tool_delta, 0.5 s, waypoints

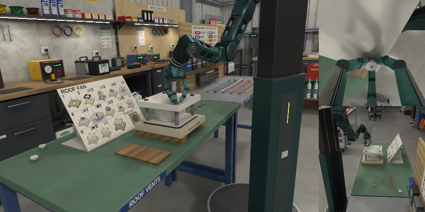R 60 246 1017, 1 100 -1, 76 -1 -66, 23, tips 0 -19 152, 16 9 151, -19 11 152. Base. Camera 1233, -2 26 97, 100 6 0

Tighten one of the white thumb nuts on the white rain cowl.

R498500499501499537502t500498500i501500500m499501500 B500500500
